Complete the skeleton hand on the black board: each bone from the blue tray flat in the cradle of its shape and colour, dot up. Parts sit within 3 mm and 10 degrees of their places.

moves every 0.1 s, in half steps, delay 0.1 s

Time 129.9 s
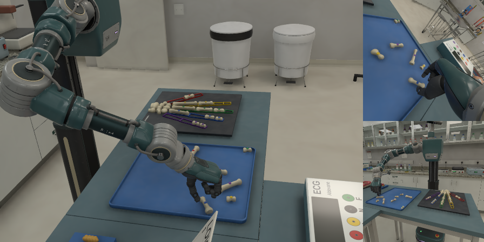C527 R505659450500600501597500526016t515525625i515569626m507543574r490540566l479539559e410571440

hold
hold
hold
R496512506t500504500i500495500
R494524507t500506500i500493500
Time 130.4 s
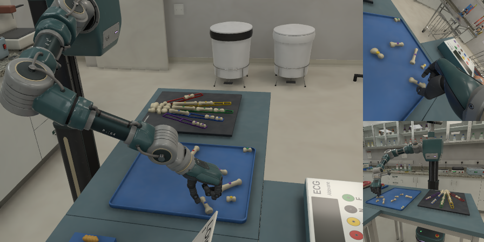C527 R505661450499600500597500526016t515525625i515570626m507543574r490540566l479539559e411571440

R496526506i500493500
R500516504t500505500i501493500
Rt500505500i501493500
R497502503t500505500
Rt500505500
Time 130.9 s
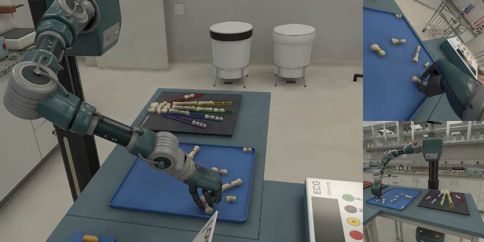C527 R505665450500600500597500526003t515533625i516559626m507543574r490540566l479539559e413573440

R497500503t500503499i501495498
Rt500506498i501490497m500501499r500500498l500500499
Rt501508497i502488496m500500497r500500497l500500497
Rt501509497
Rt501510497m500500497r500500497
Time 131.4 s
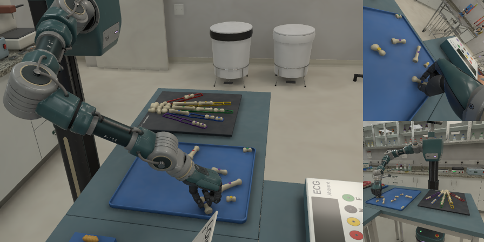C527 R504665450499600500597500526000t515534624i516556626m507543572r490540564l479540557e413573440

Rm500500497r500500497l501501498
R497496503m500500497l501501498
R497482503m500500497r500500497l501501498
R499468507499496498500m500500497l500500498
R500460520499484498500m500500497r500501497l500500498
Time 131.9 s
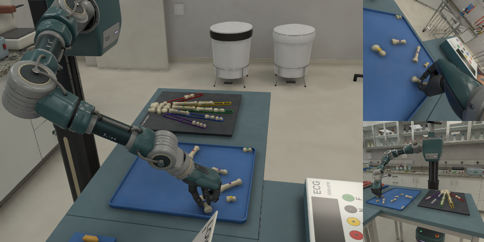C527 R504663450499600500597501526000t515535624i517556626m507543567r490540560l479541554e412573440

R499464540499468498500
R498470567500444500500m500501497r500501498l500501498
R497476589500424500500
R497482605502412499500
R495488610502406499500m500501499r499501499
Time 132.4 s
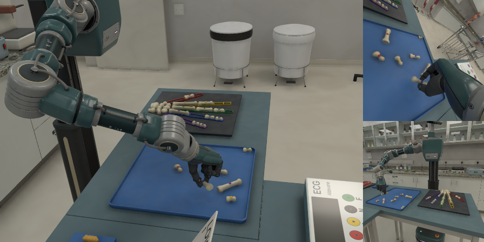C527 R504656462500600499581500559000t515535624i517556626m507544564r490541557l479541552e413572440

R495492610502404499500e569536517
R495496610501404502500e583536523
R495498610501404502500e591538531
R495500610500404500500e595538540
R495500608500404500500e601534548
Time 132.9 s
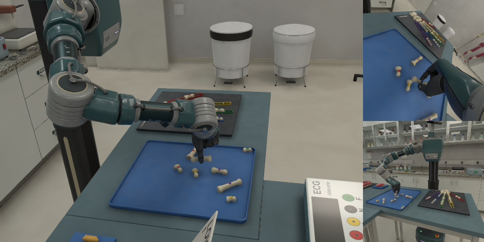C527 R504655490500600500509500600001t515535624i517556626m507545563r490542556l478541551e431581445

R495498608500404500500e606530559
R495498608500404500500e606526568
R495498608500406500500e607520579
R495500608498406501500e605516590
R495498608500406500500e599512600
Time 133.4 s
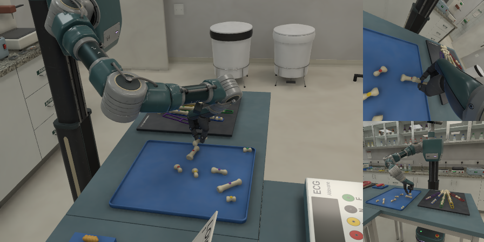C527 R503655520500600501424500565001t515535624i517556626m507545563r490542556l478541551e457589460

R495498608500406500500e592508610
R495498608500406500500e585502617
R495500610499404498500e579490624
R495500608499404498500t502510497i501491497r500501499e574474631
R496500607500406500500e563466636
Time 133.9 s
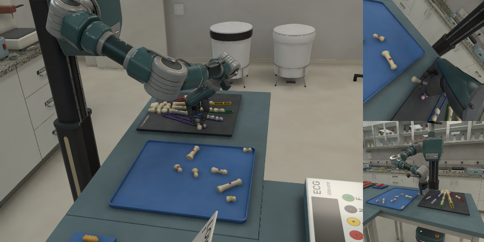C527 R503655548500600501401500485001t515535624i517556626m507545563r490542556l478541551e481590488

R496500605500408500500e542482635
R495502604500410500500e519504628
R493504596500416500500e502516616
R495504575502434499500e495516586
R497506550502456499500e492516554
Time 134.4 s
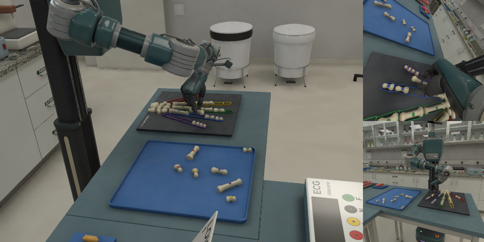C527 R502656574499600500441499419001t516535624i516556626m507545563r490543556l478541551e491587521

R499510522501478497500e493514528
R499514507
R497510499
hold
hold
